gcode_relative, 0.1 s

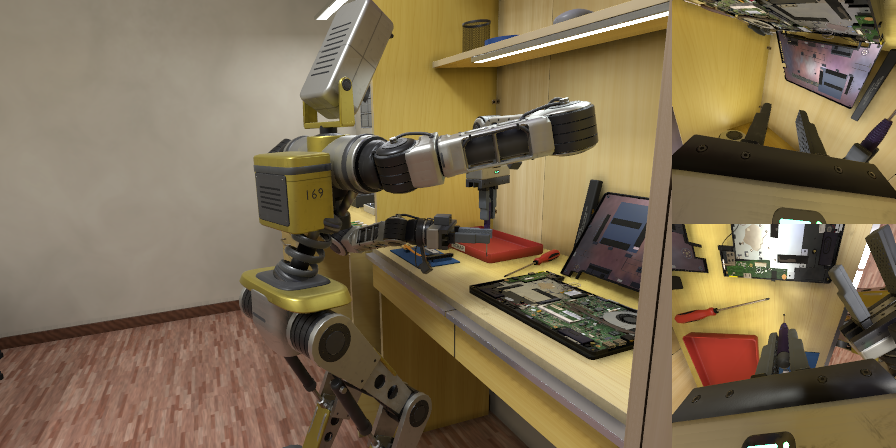R 361 -210 165, 0 -1 -100, -100 3 0, 13. L 260 -274 140, 46 -89 0, 89 46 0, 36. Base. Camera -572 -837 399, 58 78 -22, 80 -60 -5

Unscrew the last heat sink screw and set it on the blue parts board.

T1 G91 G1 X6.3 Y25.8 Z0.1 A0.1 B0.0 C-7.3 S0.4
